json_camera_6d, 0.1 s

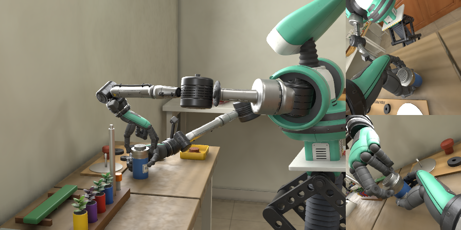R -110 166 1513, -20 43 -88, -98 -5 20, 47, tips 15 17 124, 22 78 125, 5 79 125, -12 79 121, -28 75 109. L -110 116 1500, 0 98 20, -99 2 -13, 61, tips 15 -8 124, 24 -84 126, 7 -84 126, -10 -43 56, -22 -42 51. Base. Camera 1364, 0 -98 -19
{"right": {"position": [-0.110, 0.166, 1.513], "rotation": [-0.047, -0.902, -0.430, -0.978, -0.047, 0.205], "gripper": 0.047, "thumb": [0.015, 0.017, 0.124], "index": [0.022, 0.078, 0.125], "middle": [0.005, 0.079, 0.125], "ring": [-0.012, 0.079, 0.121], "little": [-0.028, 0.075, 0.109]}, "left": {"position": [-0.110, 0.116, 1.500], "rotation": [0.130, 0.196, -0.972, -0.992, 0.022, -0.128], "gripper": 0.061, "thumb": [0.015, -0.008, 0.124], "index": [0.024, -0.084, 0.126], "middle": [0.007, -0.084, 0.126], "ring": [-0.010, -0.043, 0.056], "little": [-0.022, -0.042, 0.051]}, "base": [0.000, 0.000, 0.000]}

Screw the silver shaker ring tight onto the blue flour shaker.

{"right": {"position": [-0.110, 0.167, 1.514], "rotation": [-0.051, -0.901, -0.431, -0.977, -0.043, 0.207], "gripper": 0.032, "thumb": [0.014, 0.047, 0.116], "index": [0.020, 0.062, 0.122], "middle": [0.005, 0.070, 0.123], "ring": [-0.012, 0.074, 0.121], "little": [-0.028, 0.075, 0.109]}, "left": {"position": [-0.112, 0.116, 1.499], "rotation": [0.522, 0.170, -0.836, -0.853, 0.099, -0.512], "gripper": 0.068, "thumb": [0.015, -0.005, 0.124], "index": [0.024, -0.088, 0.126], "middle": [0.007, -0.088, 0.126], "ring": [-0.010, -0.041, 0.062], "little": [-0.021, -0.040, 0.056]}, "base": [0.000, 0.000, 0.000]}
